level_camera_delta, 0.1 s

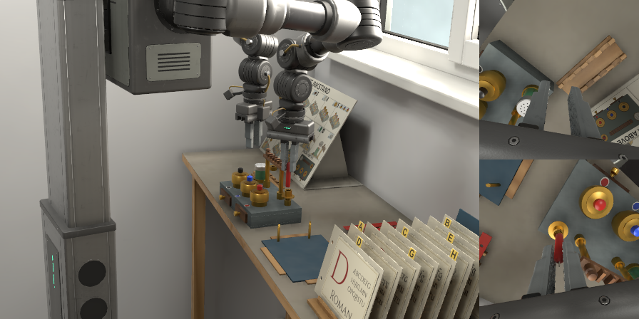R 140 553 1696, 0 100 0, -91 0 42, 11. L 54 564 1946, 0 100 -1, 67 0 75, 24. Base. Camera 701, 1 30 95, 100 -3 0

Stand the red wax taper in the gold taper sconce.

R500500499500500500497 L498504509502500501500 B500500500
